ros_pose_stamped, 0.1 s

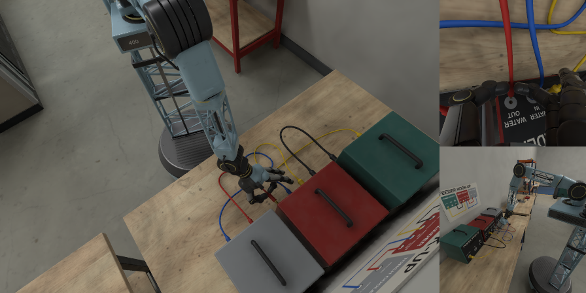R 730 298 927, 31 43 -85, -44 86 27, 7, tips 0 -18 160, 30 100 175, 0 12 161, -30 94 176. Base. Camera 1019 142 1952, -47 1 -88, 22 97 -11
pose: {position: {x: 0.7299, y: 0.2982, z: 0.9268}, orientation: {x: -0.194, y: 0.941, z: 0.187, w: 0.204}}
gripper: {position: 0.0069}
thumb: {thumb_x: 0.0000, thumb_y: -0.0183, thumb_z: 0.1601}
index: {index_x: 0.0303, index_y: 0.0997, index_z: 0.1748}
middle: {middle_x: 0.0000, middle_y: 0.0119, middle_z: 0.1605}
ring: {ring_x: -0.0303, ring_y: 0.0941, ring_z: 0.1759}
base: {forward: 0.0000, left: 0.0000, turn_left: 0.000}

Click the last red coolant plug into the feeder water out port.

pose: {position: {x: 0.7394, y: 0.3016, z: 0.9329}, orientation: {x: -0.193, y: 0.941, z: 0.187, w: 0.204}}
gripper: {position: 0.0000}
thumb: {thumb_x: 0.0000, thumb_y: -0.0023, thumb_z: 0.1492}
index: {index_x: 0.0303, index_y: 0.0994, index_z: 0.1750}
middle: {middle_x: 0.0000, middle_y: -0.0108, middle_z: 0.1457}
